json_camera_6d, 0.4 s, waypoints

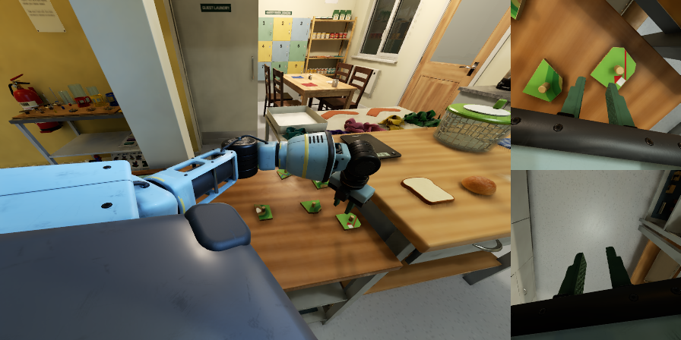R 427 361 -19, 0 79 61, -56 -51 65, 30. L 292 121 570, 13 72 68, 58 51 -64, 30. Base. Head 56 38. Camera 514, 0 -79 -61
{"right": {"position": [0.427, 0.361, -0.019], "rotation": [-0.826, 0.349, -0.444, -0.564, -0.506, 0.652], "gripper": 0.030}, "left": {"position": [0.292, 0.121, 0.570], "rotation": [0.808, -0.472, 0.352, 0.575, 0.505, -0.643], "gripper": 0.030}, "base": [0.000, 0.000, 0.000], "head": [0.971, 0.661]}

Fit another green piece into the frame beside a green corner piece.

{"right": {"position": [0.427, 0.361, -0.019], "rotation": [-0.826, 0.349, -0.444, -0.564, -0.507, 0.652], "gripper": 0.030}, "left": {"position": [0.334, 0.137, 0.567], "rotation": [0.937, -0.324, 0.135, 0.309, 0.580, -0.754], "gripper": 0.030}, "base": [0.000, 0.000, 0.000], "head": [0.969, 0.661]}
